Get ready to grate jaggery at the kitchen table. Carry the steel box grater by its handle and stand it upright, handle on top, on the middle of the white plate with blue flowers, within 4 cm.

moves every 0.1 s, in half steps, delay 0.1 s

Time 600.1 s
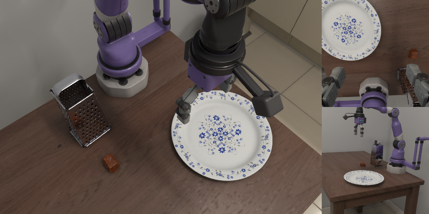C558 R516595309500600500424500435082

hold
R486500504500510500500
R466500511499524498500
R441500518497542497500
R417500524493558496500
R404500528488568493500
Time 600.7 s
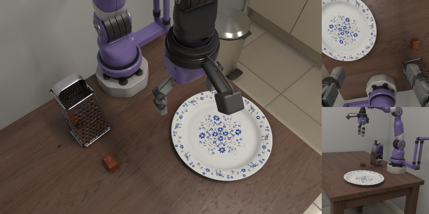C558 R506595311502600498411501455082

R400502529488570493500
R403506526486566495500
R409506524487560497500
R408508527488558501500
R401514531489562505500
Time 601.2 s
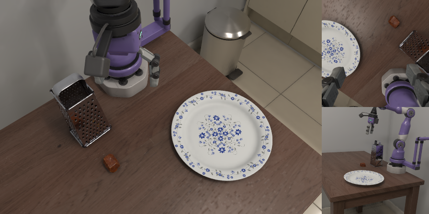C558 R480594319502599483401504514082

R395520534490566509500
R400524537496564509500
R412524536500558508500
R431522529502546508500
R454518521502532506500
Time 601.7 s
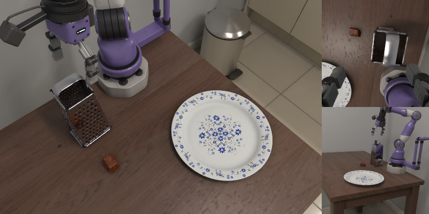C558 R455599329486597481424502565082

R476510511501516504500
R492504502
R498502499
hold
hold
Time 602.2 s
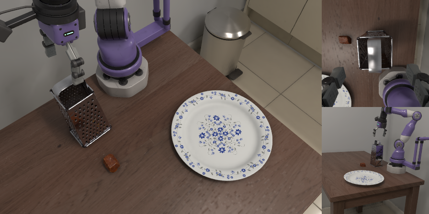C558 R451601332483597483431500573082

R499510498500502500484
R497520497500502500466
R495528497
R497532497500500500460
R497528497500500500460
